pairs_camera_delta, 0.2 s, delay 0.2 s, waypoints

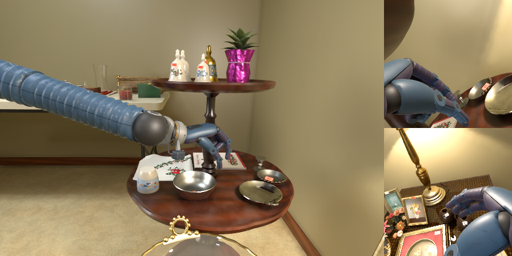R 19 125 -137, 7 34 94, 97 21 -15, 116, tips 15 -27 139, 23 111 142, 6 111 142, -11 111 137. L 90 92 623, 54 72 43, -72 66 -20, 8, tips 16 -23 145, 15 -57 142, 6 -35 79, -9 -32 70. Camera 344, 1 -97 -25

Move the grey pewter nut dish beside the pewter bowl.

R: position x=-1 y=+0 z=+0 rotation rx=+0.1 ry=+0.0 rz=-0.1 | L: position x=+20 y=+8 z=+11 rotation rx=+3.2 ry=+2.5 rz=+1.8 grip=-3 thumb thumb_x=-1 thumb_y=-1 thumb_z=-1 index index_x=+0 index_y=-2 index_z=+0 middle middle_x=+0 middle_y=+1 middle_z=+1 ring ring_x=+0 ring_y=+0 ring_z=+1
